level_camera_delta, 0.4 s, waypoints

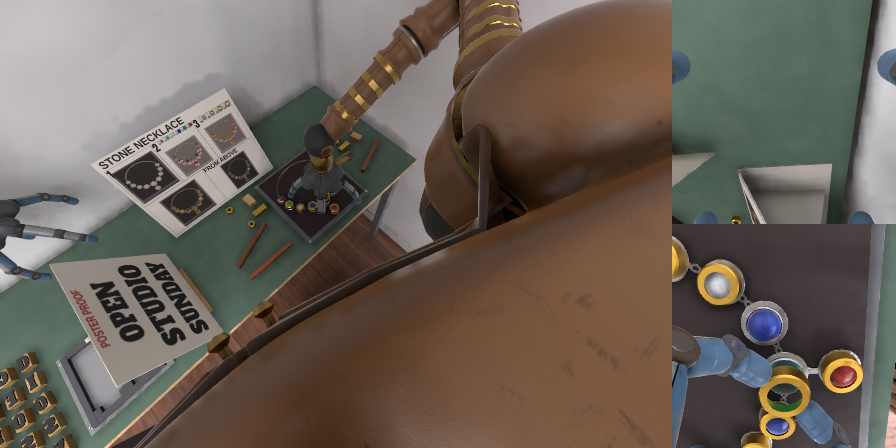R -38 766 431, 0 100 -1, -11 -1 -99, 34, tips 0 -26 163, 118 0 176, 0 27 163, -118 0 176. L -759 643 238, 15 98 14, -99 13 10, 190, tips 0 105 179, 105 0 179, 0 -105 179, -105 0 179. Base. Camera 811, 0 92 40, 100 0 0

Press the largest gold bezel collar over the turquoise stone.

R500508500500500500497t500501499i513500493m500498499r487500493 L500500500500500500499t500500500i500500501m500500501r500500501 B500500500
